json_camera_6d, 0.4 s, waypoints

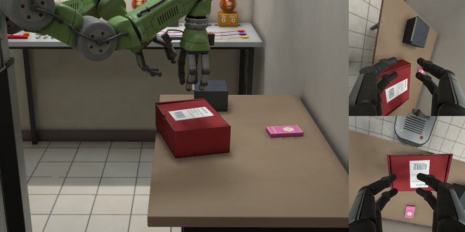R 48 -91 1464, -5 94 34, -26 -34 90, 43, tips 19 -29 147, 18 29 147, -18 29 146, -18 -30 146. L -33 -159 1657, 61 64 46, 74 -67 -4, 42, tips 18 29 147, 18 -29 147, -18 -29 146, -18 29 147. Base. Camera 625, 0 -93 -36
{"right": {"position": [0.048, -0.091, 1.464], "rotation": [-0.963, 0.045, -0.264, -0.263, -0.343, 0.902], "gripper": 0.043, "thumb": [0.019, -0.029, 0.147], "index": [0.018, 0.029, 0.147], "middle": [-0.018, 0.029, 0.146], "ring": [-0.018, -0.030, 0.146]}, "left": {"position": [-0.033, -0.159, 1.657], "rotation": [-0.285, -0.368, 0.885, 0.741, -0.670, -0.039], "gripper": 0.042, "thumb": [0.018, 0.029, 0.147], "index": [0.018, -0.029, 0.147], "middle": [-0.018, -0.029, 0.146], "ring": [-0.018, 0.029, 0.147]}, "base": [0.000, 0.000, 0.000]}

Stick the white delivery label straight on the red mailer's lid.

{"done": true}
